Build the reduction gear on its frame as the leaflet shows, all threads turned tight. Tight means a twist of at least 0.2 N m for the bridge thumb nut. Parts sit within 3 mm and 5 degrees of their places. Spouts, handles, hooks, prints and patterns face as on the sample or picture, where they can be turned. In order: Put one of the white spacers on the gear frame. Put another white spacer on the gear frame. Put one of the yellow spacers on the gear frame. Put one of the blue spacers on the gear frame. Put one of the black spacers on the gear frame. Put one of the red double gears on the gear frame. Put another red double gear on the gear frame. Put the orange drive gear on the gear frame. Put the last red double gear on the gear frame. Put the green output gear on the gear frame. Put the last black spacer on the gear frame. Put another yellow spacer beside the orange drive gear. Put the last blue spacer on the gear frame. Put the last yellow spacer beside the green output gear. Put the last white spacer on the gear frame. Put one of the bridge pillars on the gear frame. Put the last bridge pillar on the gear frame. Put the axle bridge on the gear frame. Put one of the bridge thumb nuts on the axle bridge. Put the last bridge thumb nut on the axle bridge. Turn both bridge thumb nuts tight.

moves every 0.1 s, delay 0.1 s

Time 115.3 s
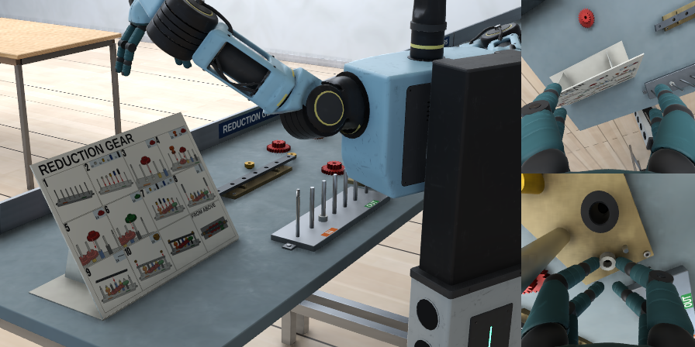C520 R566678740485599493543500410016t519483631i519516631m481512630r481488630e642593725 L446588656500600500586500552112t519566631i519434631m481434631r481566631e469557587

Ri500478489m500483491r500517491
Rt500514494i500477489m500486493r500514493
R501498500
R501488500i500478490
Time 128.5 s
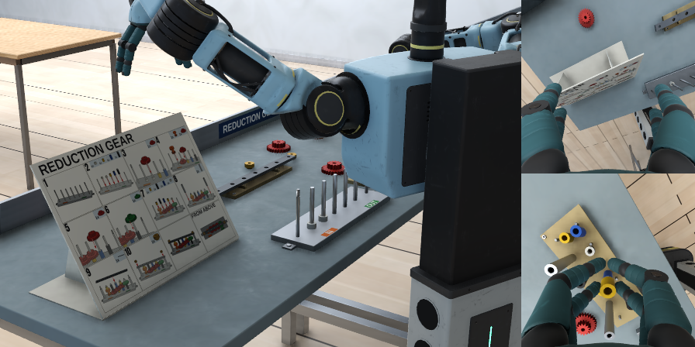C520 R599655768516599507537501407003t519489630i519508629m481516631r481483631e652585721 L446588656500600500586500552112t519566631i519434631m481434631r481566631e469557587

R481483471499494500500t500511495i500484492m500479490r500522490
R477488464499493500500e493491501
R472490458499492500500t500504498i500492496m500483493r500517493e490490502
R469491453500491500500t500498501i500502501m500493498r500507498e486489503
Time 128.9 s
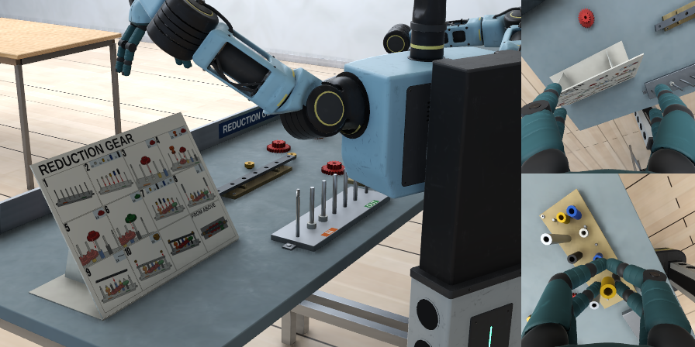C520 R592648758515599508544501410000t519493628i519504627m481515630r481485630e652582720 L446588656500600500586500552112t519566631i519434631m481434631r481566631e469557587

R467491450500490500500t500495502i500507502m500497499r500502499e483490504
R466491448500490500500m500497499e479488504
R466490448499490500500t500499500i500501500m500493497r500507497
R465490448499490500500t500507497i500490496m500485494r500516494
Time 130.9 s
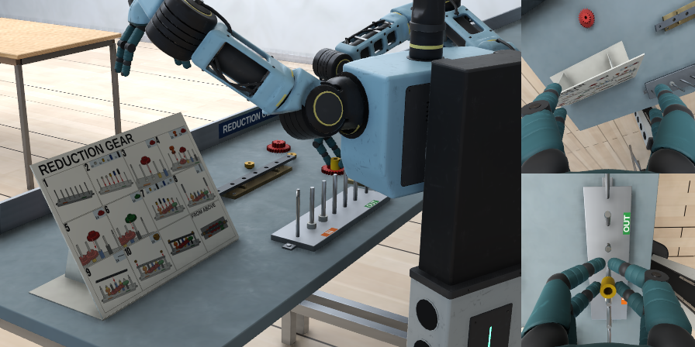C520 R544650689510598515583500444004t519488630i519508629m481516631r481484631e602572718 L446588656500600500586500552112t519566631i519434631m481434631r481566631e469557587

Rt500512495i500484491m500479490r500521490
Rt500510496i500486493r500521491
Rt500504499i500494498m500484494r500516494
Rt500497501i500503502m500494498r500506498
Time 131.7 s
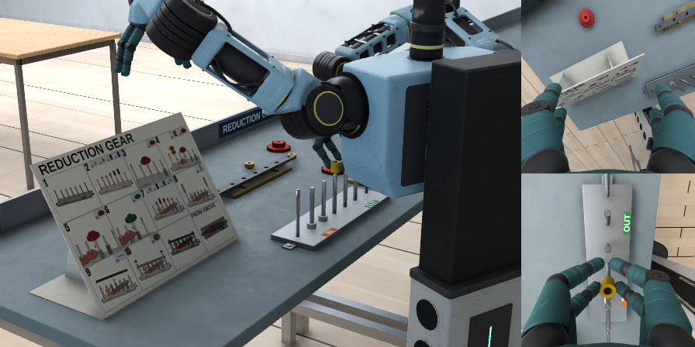C520 R544651689510598514583499444006t519488630i519510629m481516631r481484631e601573719 L446588656500600500586500552112t519566631i519434631m481434631r481566631e469557587

R502516500t500512495i500483491m500478490r500522490
R502522499i500486493m500479490r500521490
R501531500t500505498i500493497m500483493r500517493
R501538500t500498501i500503501m500493497r500507497e488517500
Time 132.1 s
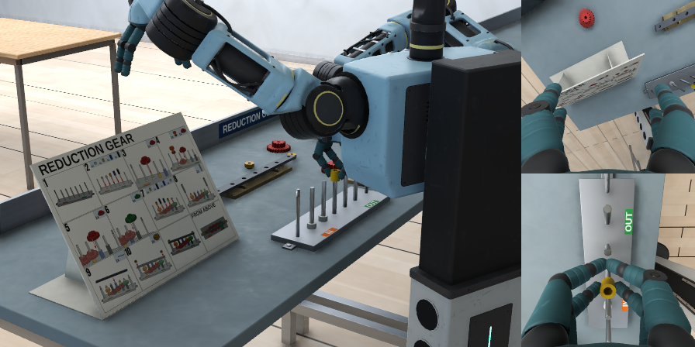C520 R544657689510598514583499444000t519493628i519504627m481515630r481485630e600575719 L446588656500600500586500552112t519566631i519434631m481434631r481566631e469557587

R502542500t500495502i500507503m500498499r500502499e488518500
R502540500t500495502m500497499
R502531500t500499501i500501501m500493498r500507498
R502522500t500507497i500490495m500484494r500515494
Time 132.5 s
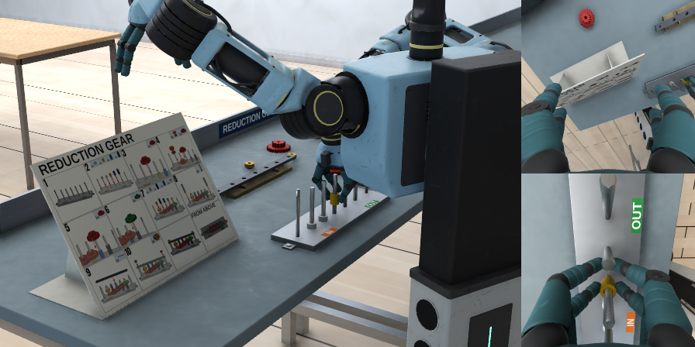C520 R544672689511598514583499444005t519488630i519509629m481516630r481484630e596582719 L446588656500600500586500552112t519566631i519434631m481434631r481566631e469557587

Rt500512494i500483491m500478490r500521490
R502505500t500510495
Rt500504498i500493497m500483493r500517493
R501500500t500497501i500503501m500493497r500507498
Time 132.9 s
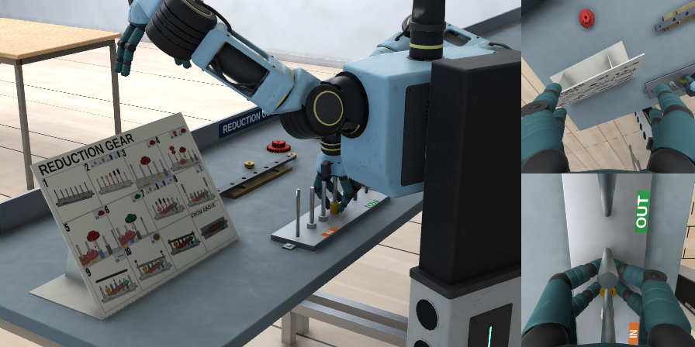C520 R544676689510598514583499444000t519493628i519504627m481515630r481485630e595585719 L446588656500600500586500552112t519566631i519434631m481434631r481566631e469557587

Rt500494503i500507503m500498500r500502500
Rt500495502m500498499
Rt500495502i500508503m500499500r500501500
Rt500492501i500511502m500503500r500497500
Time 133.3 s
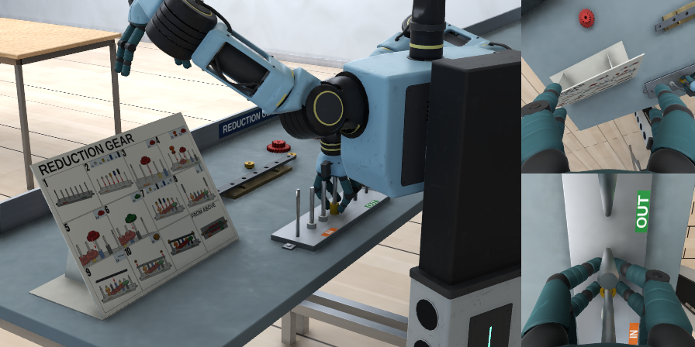C520 R544676689510598514583499444006t519487630i519510629m481516631r481483631e595585719 L446588656500600500586500552112t519566631i519434631m481434631r481566631e469557587

Rt500490501i500512502m500506500r500494500
Ri500510501m500506500r500494500
Rr500496500
Rt500499500i500502500
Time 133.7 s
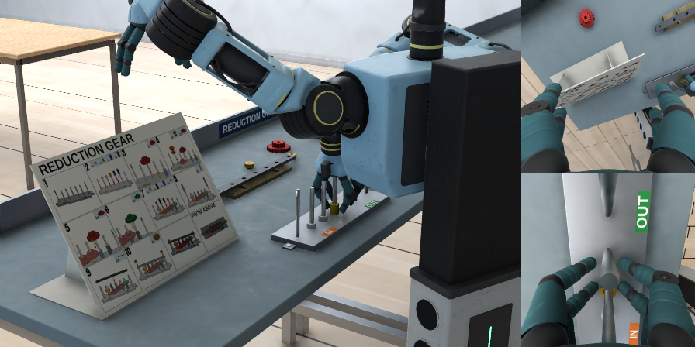C520 R544676690510598514583499444027t519478631i519521631m481521631r481478631e595585719 L446588656500600500586500552112t519566631i519434631m481434631r481566631e469557587

hold
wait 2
R502488499
R502475499
R502462500501501500500
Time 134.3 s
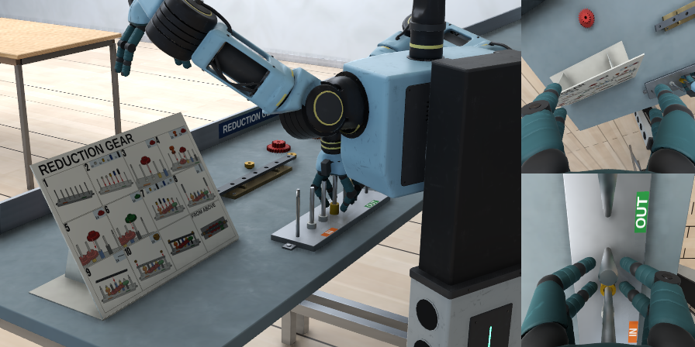C520 R544674689510598514583500444029t519477631i519522631m481523631r481477631e595585719 L446588656500600500586500552112t519566631i519434631m481434631r481566631e469557587

R503455501501503499500e510476498
R505449505502504499500e515472498
R508445509502505498500e519472498
R513447518502505498500e527476501
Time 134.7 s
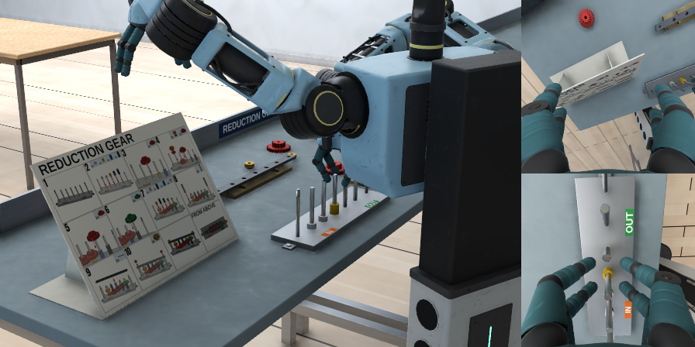C520 R545658691511598515581500441029t519477631i519522631m481523631r481477631e599577719 L446588656500600500586500552112t519566631i519434631m481434631r481566631e469557587

R519455526501505498500e533481503
R524470534501504498500
R527484540502504498500
R530494546502505498500
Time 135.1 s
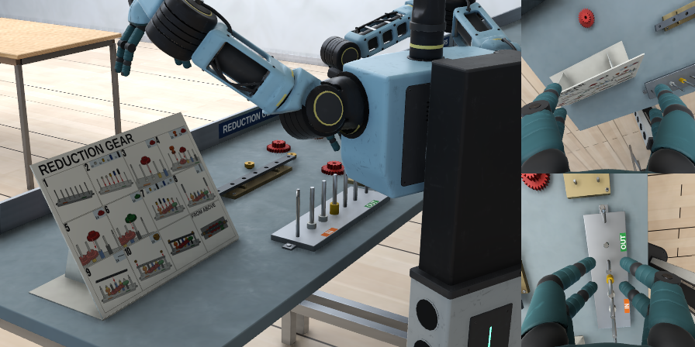C520 R551643700513598516577500437029t519477631i519522631m481523631r481477631e611569720 L446588656500600500586500552112t519566631i519434631m481434631r481566631e469557587

R533499550502505498500e540504505
R535500553502505498500e541504503
R537500554503505498500
R537500555503505498500
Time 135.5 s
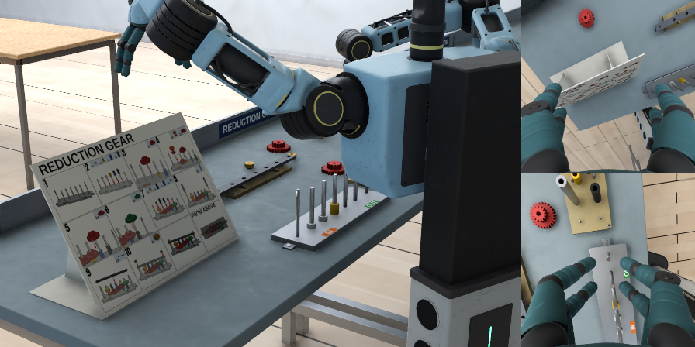C520 R563642718516597517573500432029t519477631i519522631m481523631r481477631e625570722 L446588656500600500586500552112t519566631i519434631m481434631r481566631e469557587

R537501554503506498500
R536501555503506497500
R536501555503506497500e525506497
R536501555503505497500
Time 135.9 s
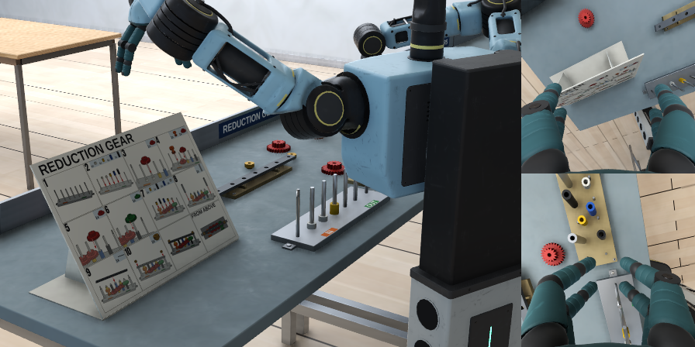C520 R575642738520596518568500427029t519477631i519522631m481523631r481477631e638574722 L446588656500600500586500552112t519566631i519434631m481434631r481566631e469557587

R535501553502505498500
R531502547502504498500
R527505540502504498500
R523512534503503498500
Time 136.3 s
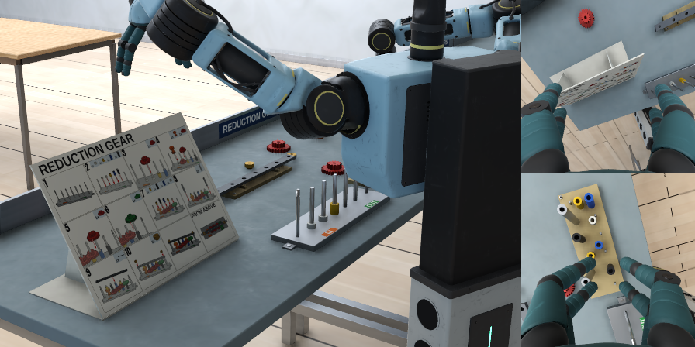C520 R586643756523596518564499423029t519477631i519522631m481523631r481477631e645577721 L446588656500600500586500552112t519566631i519434631m481434631r481566631e469557587

R520520528502503498500
R515530523502503498500e496510504
R512538517502504498500e493515506
R507539510e494519506
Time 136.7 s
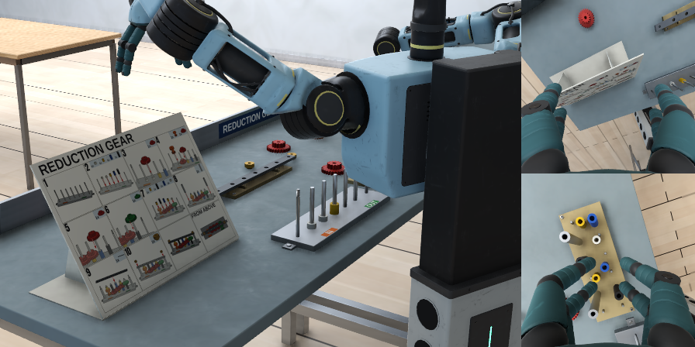C520 R593651766526595519561499421029t519477631i519522631m481523631r481477631e646580722 L446588656500600500586500552112t519566631i519434631m481434631r481566631e469557587

R504535504502503499500
R502522501
hold
R501502499
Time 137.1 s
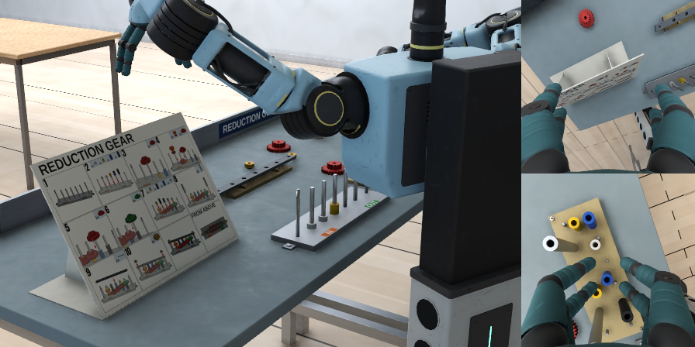C520 R594662768528594520558500419029t519477631i519522631m481523631r481477631e644586724 L446588656500600500586500552112t519566631i519434631m481434631r481566631e469557587

hold
hold
R500509500
R500517500
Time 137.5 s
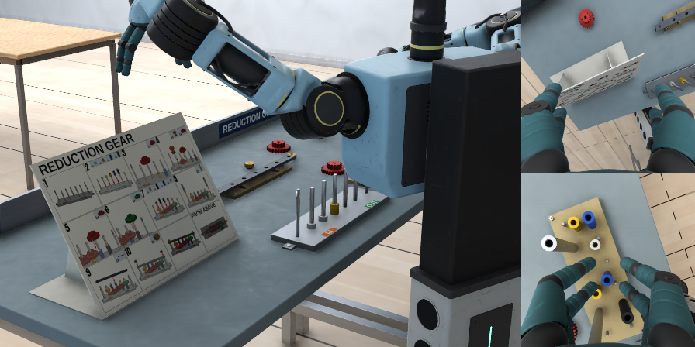C520 R594662768528594520558500419029t519477631i519522631m481523631r481477631e644586724 L446588656500600500586500552112t519566631i519434631m481434631r481566631e469557587

R500523500
R500523500
R500520500
R500515499
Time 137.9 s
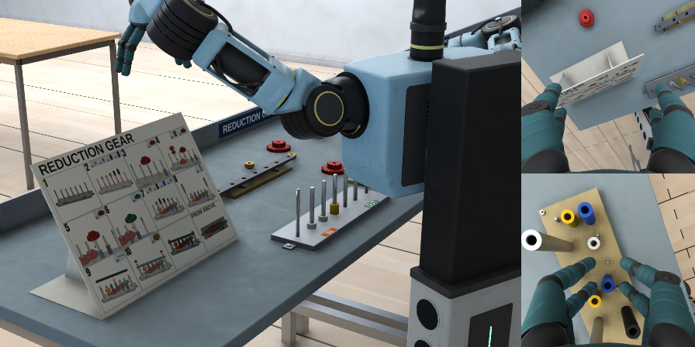C520 R594670768528594520558500419029t519477631i519522631m481523631r481477631e642589725 L446588656500600500586500552112t519566631i519434631m481434631r481566631e469557587

R500508499
hold
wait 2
R501501499t500510500i500490500m500490500r500510500
Rt500504499i500494499m500494499r500506499
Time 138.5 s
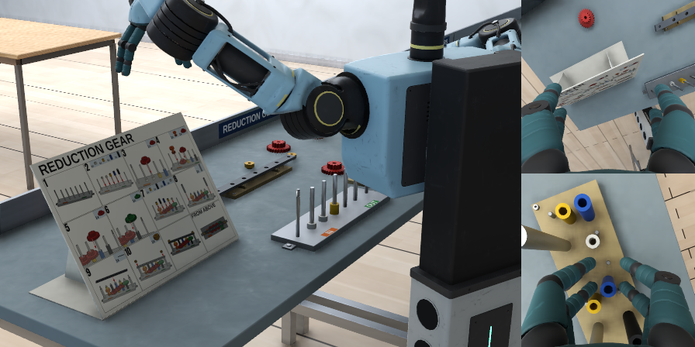C520 R594673768528594520558500419029t519477631i519522631m481523631r481477631e641590725 L446588656500600500586500552112t519566631i519434631m481434631r481566631e469557587

R501502499t500504500i500496500m500497500r500503500
R501500500t500505500i500495500m500496500r500505500
Rt500504500i500495499m500495499r500505499
Rt500508497i500487495m500486495r500514495
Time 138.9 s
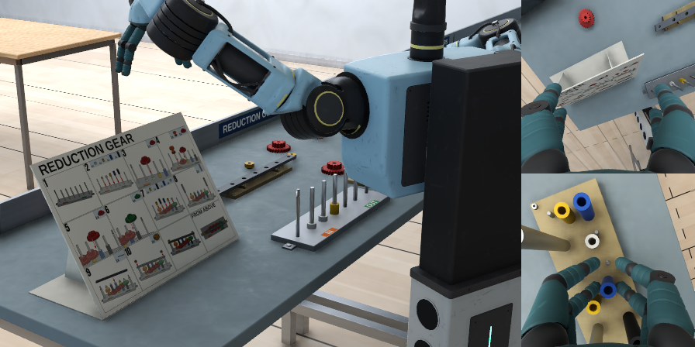C520 R594674768528594520558500419016t519484631i519516631m481517631r481483631e641591725 L446588656500600500586500552112t519566631i519434631m481434631r481566631e469557587

Rt500511494i500481490m500479490r500520490
R501500499m500479490r500521490
Ri500490495
R501498499t500499500i500500501m500488495r500511495
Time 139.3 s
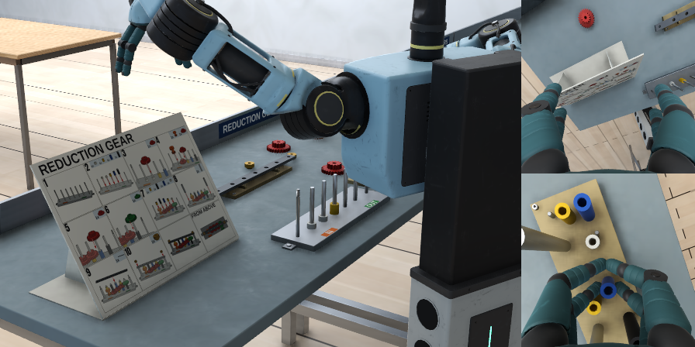C520 R594674768528594520558500419000t519492627i519504626m481515630r481485630e641591725 L446588656500600500586500552112t519566631i519434631m481434631r481566631e469557587

R501488499t500493503i500509504m500498499r500502499
R500475498500499500500
R498460495500497500500t500498501i500504501m500494498r500506498e507483496
R496452491500495500500t500506497i500492496m500485494r500515494e507479495
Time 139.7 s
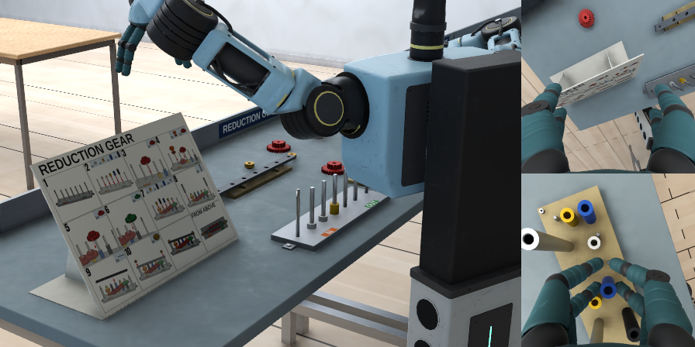C520 R594668768527594520559500419008t519486630i519510629m481516630r481484630e642589725 L446588656500600500586500552112t519566631i519434631m481434631r481566631e469557587

R493452487500495500500t500511495i500484492m500479491r500521491
R490459482500496500500i500486493
R487468477500496499500i500491496m500480491r500520491
R484476472500496499500t500499500i500501500m500488495r500512495
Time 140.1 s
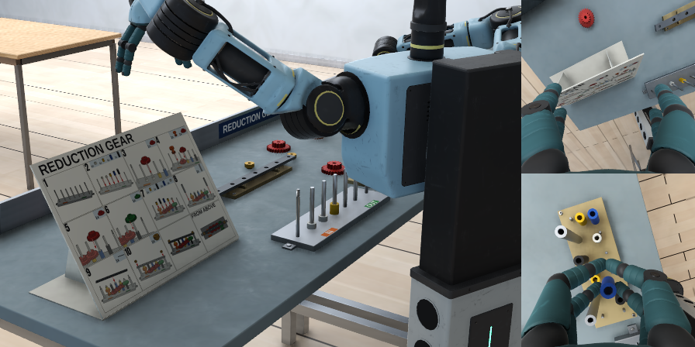C520 R591652763526594522563501423000t519492627i519504626m481515630r481485630e645583723 L446588656500600500586500552112t519566631i519434631m481434631r481566631e469557587

R478481464500496500500t500493503i500510504m500498500r500502500
R473483456499495500500m500498499r500502499
R470484449499494500500t500497501i500504501m500494498r500506498e481486501
R468485447499494500500t500506497i500492496m500485494r500515494
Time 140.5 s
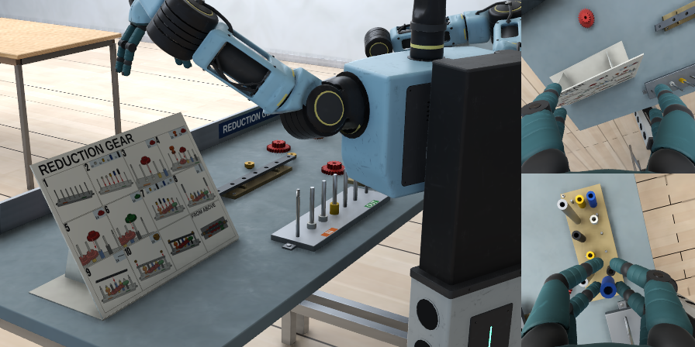C520 R583645750525594524568501427009t519486630i519511629m481516631r481484631e644579722 L446588656500600500586500552112t519566631i519434631m481434631r481566631e469557587

R468486446500494500500t500511495i500484492m500479490r500521490
R468486446499494500500t500510496
R468486446499494500500t500506498i500491496
R468486446499494500500t500499501i500501501m500488496r500512496e462486498
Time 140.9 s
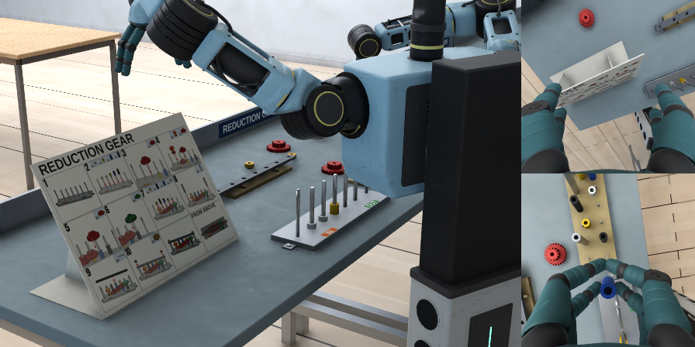C520 R571640731523594526573501432000t519492627i519504626m481515630r481485630e635574723 L446588656500600500586500552112t519566631i519434631m481434631r481566631e469557587

R468486446499494500500t500493503i500510504m500498500r500502500e459485495
R468487446499495500500r500502499e457486493
R471492450499495500500t500497501i500504502m500494498r500506498e458490492
R475499456499495501500t500506497i500492496m500485493r500515493
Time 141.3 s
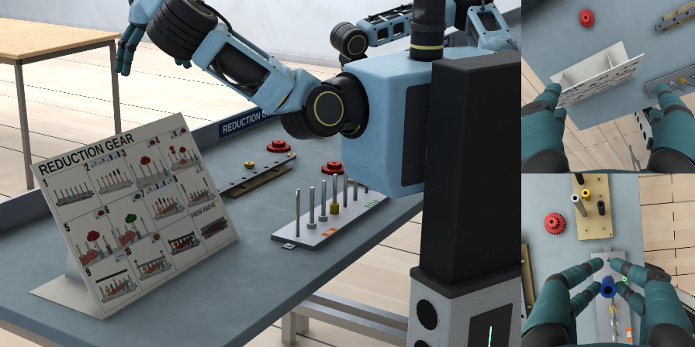C520 R559635713522594528578500437009t519486630i519511629m481516631r481484631e621569721 L446588656500600500586500552112t519566631i519434631m481434631r481566631e469557587

R480513465499496501500t500511495i500484492m500479490r500521490
R485524473499496501500i500485493
R490531483499496500500i500491496r500520491
R495529491t500499501i500501501m500488496r500512496
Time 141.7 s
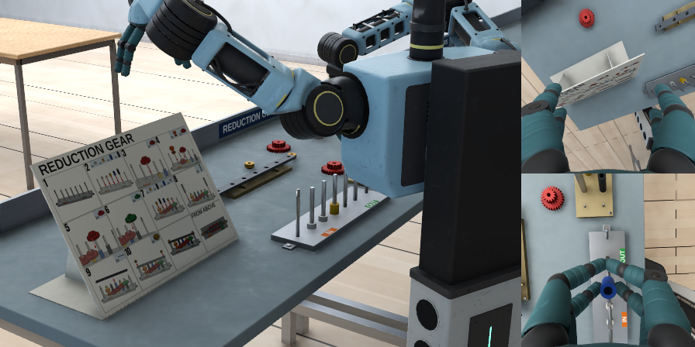C520 R552640701520594528581500442000t519492627i519504626m481515630r481485630e608569719 L446588656500600500586500552112t519566631i519434631m481434631r481566631e469557587

R499520496500498501500t500493503i500510504m500498500r500502500
R501510499500499501500m500498499
Rt500497501i500504501m500494498r500506498
Rt500506498i500492496m500485494r500515494
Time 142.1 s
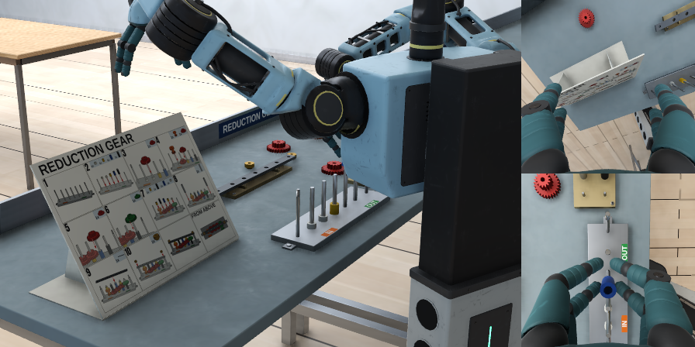C520 R551647699520594529583500444009t519486630i519511629m481516631r481484631e604573719 L446588656500600500586500552112t519566631i519434631m481434631r481566631e469557587

Rt500511495i500484492m500479490r500522490
Rr500521490
Ri500491496
Rt500498501i500502501m500490496r500511496
Rt500492503i500510504m500498499r500502499
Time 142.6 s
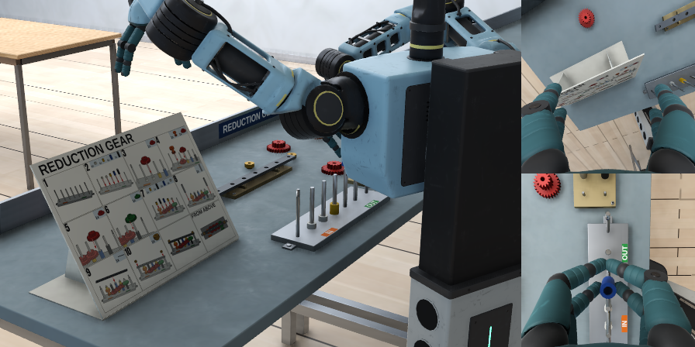C520 R551647699519594529583500444000t519492627i519504626m481515630r481485630e604573720 L446588656500600500586500552112t519566631i519434631m481434631r481566631e469557587

R501500499
R501502499500500501500t500497501i500505502m500494498r500505498
R501506499t500506498i500492497m500486495r500514495
R501510500t500512495i500484492m500479491r500521491
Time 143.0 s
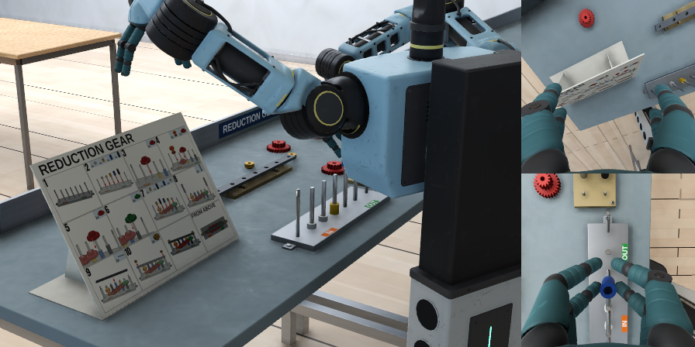C520 R551647699519594529583500444010t519485630i519512629m481516630r481484630e604573720 L446588656500600500586500552112t519566631i519434631m481434631r481566631e469557587

R501515500i500485493e495505500
R502521500r500520491e493507500
R502530500t500499500i500499500m500487495r500513495
R501538499t500493502i500509503m500497499r500502499
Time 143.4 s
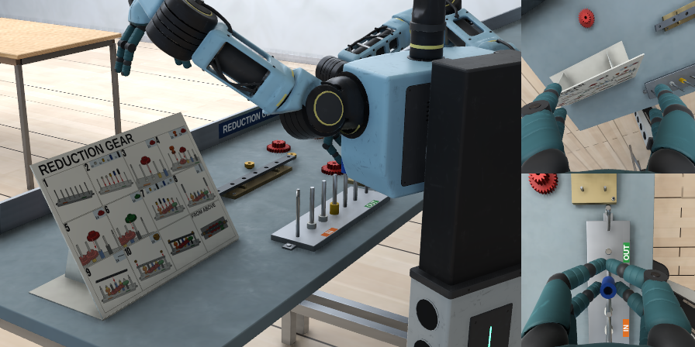C520 R551652699519594529583501444000t519492627i519504626m481515630r481485630e603574720 L446588656500600500586500552112t519566631i519434631m481434631r481566631e469557587

R501542499t500493502i500510503m500498499
R501540500t500497501i500506502m500495498r500505498
R501532500t500505498i500493497m500486494r500514494
R501523499t500511496i500484493m500479491r500521491
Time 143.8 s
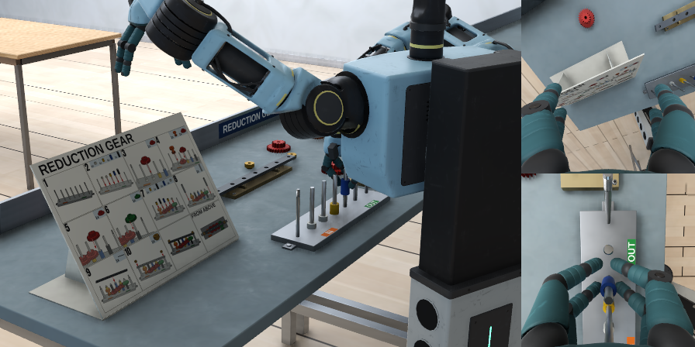C520 R551666699519594528583500444009t519486629i519511629m481516630r481484630e599582720 L446588656500600500586500552112t519566631i519434631m481434631r481566631e469557587

R501512499t500510496i500485493m500479491
Rt500506498i500491496
Rt500500501i500499500m500487495r500512495
Rt500493503i500509504m500497500r500502500
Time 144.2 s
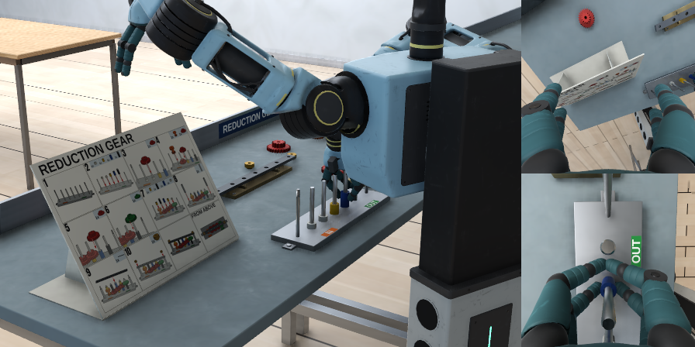C520 R551673699519594529583501444000t519492627i519504626m481515630r481485630e597585720 L446588656500600500586500552112t519566631i519434631m481434631r481566631e469557587

Ri500510504
Rt500497501i500505502m500494498r500506498
Rt500506498i500492497m500485494r500515494
Rt500512495i500483492m500478490r500521490
